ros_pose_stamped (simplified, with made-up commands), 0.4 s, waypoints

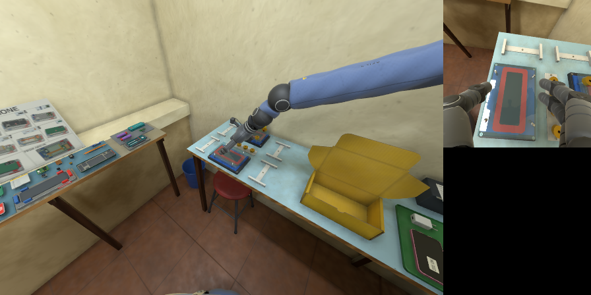R 739 39 94, 31 48 -82, 88 -47 6, 93, tips 0 -62 177, 15 53 178, -15 55 178. Base. Camera 140 5 581, 76 10 -64, 12 -99 0
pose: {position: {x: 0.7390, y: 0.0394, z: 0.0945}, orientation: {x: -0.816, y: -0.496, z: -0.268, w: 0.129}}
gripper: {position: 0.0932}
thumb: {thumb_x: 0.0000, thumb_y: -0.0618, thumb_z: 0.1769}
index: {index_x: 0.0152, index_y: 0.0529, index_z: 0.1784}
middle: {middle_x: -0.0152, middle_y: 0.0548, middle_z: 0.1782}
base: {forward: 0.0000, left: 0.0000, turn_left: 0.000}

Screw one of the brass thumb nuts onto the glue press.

pose: {position: {x: 0.7680, y: 0.0371, z: 0.1078}, orientation: {x: -0.835, y: -0.496, z: -0.213, w: 0.107}}
gripper: {position: 0.0636}
thumb: {thumb_x: 0.0000, thumb_y: -0.0479, thumb_z: 0.1769}
index: {index_x: 0.0152, index_y: 0.0340, index_z: 0.1785}
middle: {middle_x: -0.0152, middle_y: 0.0358, middle_z: 0.1782}
base: {forward: 0.0000, left: -0.0001, turn_left: -0.001}
